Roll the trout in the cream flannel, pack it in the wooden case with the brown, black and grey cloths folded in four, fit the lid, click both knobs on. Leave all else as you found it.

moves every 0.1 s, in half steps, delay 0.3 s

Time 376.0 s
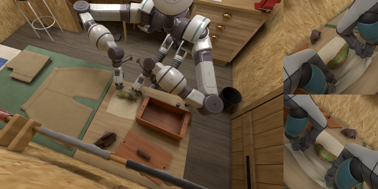C561 R462719383500600500495500400000t520550654i531559654m505561654e391648500 L493718371500600499554501584000t521452654i531436655m506439654e602685329

R499480497 L499478497
R499476497e503482497 L500476496
R498476495 L500476496
R498478495 L500478496
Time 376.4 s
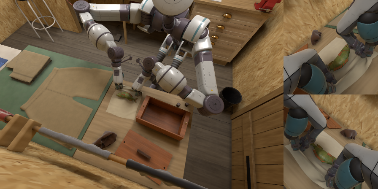C561 R461716382500600499495500400000t520550654i531559654m505561654e391647500 L493715370500600499554501584000t521452654i531436655m506439654e601682328

R499480497 L500482496
R499482497 L498482495
R499486497 L499486497
R499492497 L500492500
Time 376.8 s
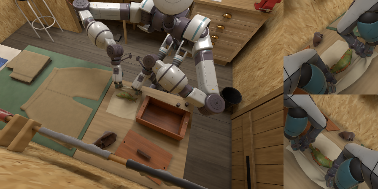C561 R461711381500600499495499400000t520550654i531559654m505561654e391644500 L493710369500600499554501584000t521452654i531436655m506439654e601680328

hold
hold
hold
hold
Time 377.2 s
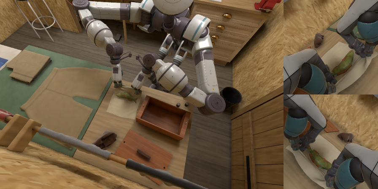C561 R461709381500600499495499400000t520550654i531559654m505561654e391643500 L493708369500600499554501584000t521452654i531436655m506439654e601679328

R500494494 L498494493
R496488488 L498488489
R494486483 L497488484
R495490479 L496490481
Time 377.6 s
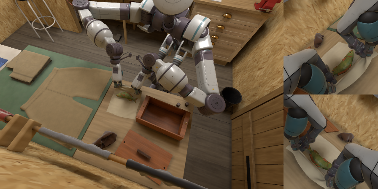C561 R461709380500600499495499400000t520550654i531559654m505561654e391643499 L492707368500600499554501584000t521452654i531436655m506439654e601678327

R494494476 L495492479
R492498476 L494498476
R491502473e504494478 L493502474
R492506471e501498479 L494506472
